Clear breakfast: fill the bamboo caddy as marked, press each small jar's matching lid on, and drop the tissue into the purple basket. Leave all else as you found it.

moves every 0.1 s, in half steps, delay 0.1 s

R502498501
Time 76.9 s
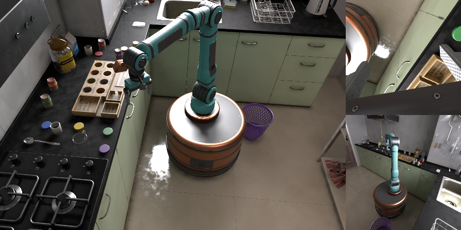C547 R459737499500600500419500441110

B498501497
B493504489
B486508477
B479513466
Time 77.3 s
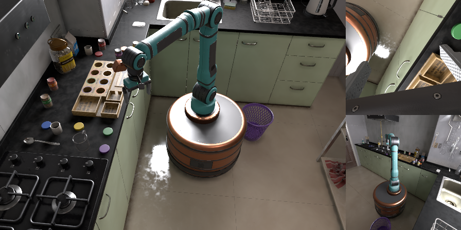C547 R456737500500600500417500444110

B473517455
B468521446
B463525438
B459527431
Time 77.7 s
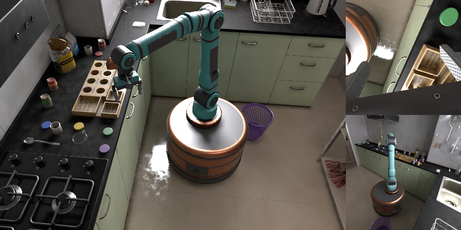C547 R444737501500600500411500455110

B456529426
B454531423
B454532421
B454532421
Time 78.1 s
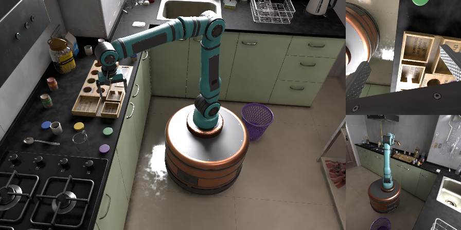C547 R425737508500600500403500476110

B455530423
B457529427
B460527432
B464524439
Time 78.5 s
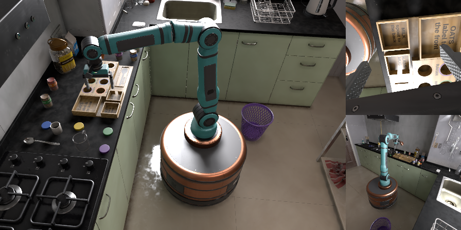C547 R407737519500600500400500498110

B469520448
B474516457
B480512467
B487508478
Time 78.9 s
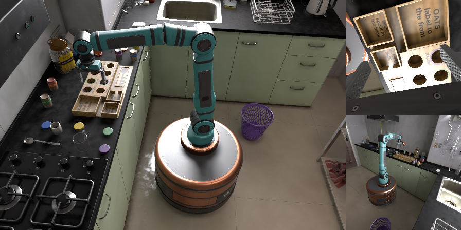C547 R397737529500600500401500513110

B494504490
hold
hold
hold
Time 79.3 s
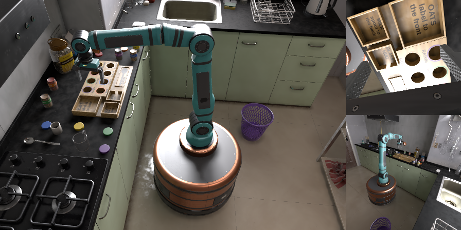C547 R395737531500600500401500516110

hold
R500504474500496500500
R497510446500492500480
R495520406500486500500
R490528376500480500500
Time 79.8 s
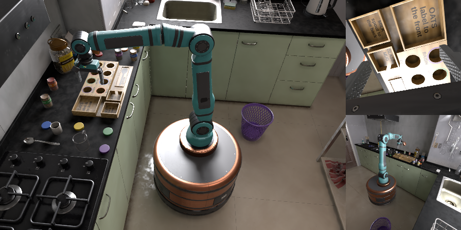C547 R395739526500600500401500513090

R489534356500476500500
R490536348500476500500
R490538343500476500500
R490540343499474502500
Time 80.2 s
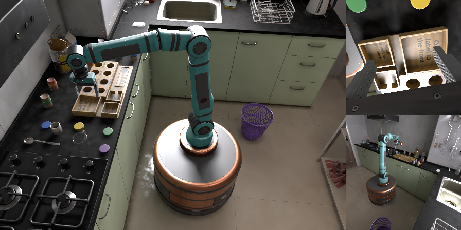C547 R393744506500600500400500502090

R489540345499474502500
R490542348497474501500
R491542353497474501500
R491540365497476501500
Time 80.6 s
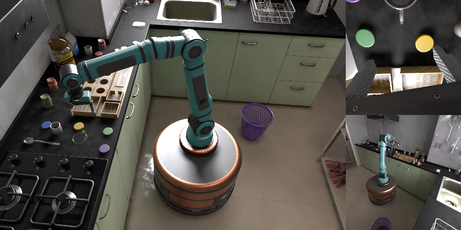C547 R391750480500600501401500487090

R494532393500480500500
R496524423500486500500
R498512456
hold
